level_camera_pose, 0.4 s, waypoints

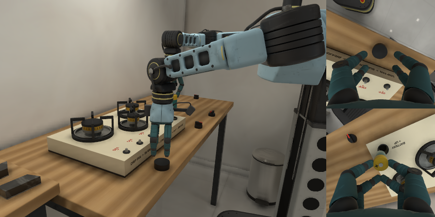R 38 205 932, 1 100 0, -75 1 -66, 26, tips 18 -20 130, 19 22 131, -19 6 125, -19 -6 126. L 4 290 609, 0 100 0, -5 0 -100, 56, tips 18 36 131, 19 -36 131, -19 -37 131, -19 36 131. Base. Camera 361, 1 28 96, 100 -3 0
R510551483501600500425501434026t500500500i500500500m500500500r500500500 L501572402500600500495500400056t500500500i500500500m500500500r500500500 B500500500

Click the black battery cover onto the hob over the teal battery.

R507552482500600500425500434011t500519493i500469486m500489493r500512493 L501572402500600500495500400057t500501500
